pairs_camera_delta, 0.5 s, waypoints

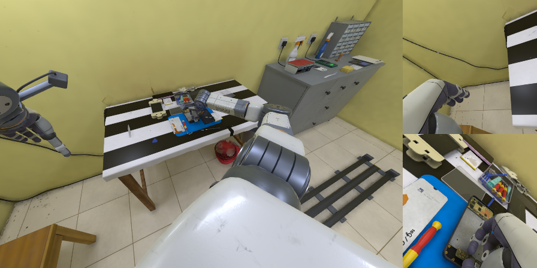R -46 -93 853, 1 71 71, -42 -64 65, 2, tips 18 34 107, 20 57 108, 7 45 62, -10 42 56, -22 42 51. L -401 24 372, 0 69 72, 82 41 -40, 96, tips 15 12 123, 21 -106 124, 4 -106 125, -13 -107 122, -28 -104 102. Base. Camera 569, 0 -69 -72

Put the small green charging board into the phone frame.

R: position x=+0 y=+1 z=+2 rotation rx=+0.0 ry=-0.1 rz=+0.1 grip=-2 thumb thumb_x=+1 thumb_y=+6 thumb_z=-3 index index_x=+0 index_y=-5 index_z=-2 middle middle_x=+0 middle_y=+0 middle_z=+0 ring ring_x=+0 ring_y=+0 ring_z=+0 little little_x=+0 little_y=+0 little_z=+0 | L: position x=+0 y=+0 z=+0 | base forward=+0 left=+0 turn_left=+0.0
